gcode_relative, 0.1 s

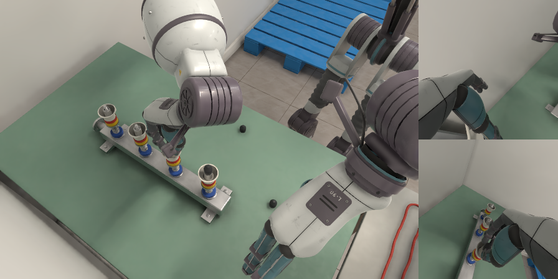R 728 -94 190, 0 0 -100, 11 -99 0, 13, tips 22 38 153, 35 70 154, 9 72 154. L 730 243 321, 0 0 -100, -100 0 0, 119, tips 21 13 152, 30 -130 154, 6 -130 154. Base. Camera 900 272 794, -35 -43 -83, -77 64 -2

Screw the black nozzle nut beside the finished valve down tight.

T1 G91 G1 X0.3 Y-0.4 Z0.5 A-0.2 B-0.3 C10.8 S16.2
T1 M100 (thumb) 0.2 -1.5 0.0
T1 M100 (index) 0.3 2.9 0.3
T1 M100 (middle) 0.0 2.4 0.0
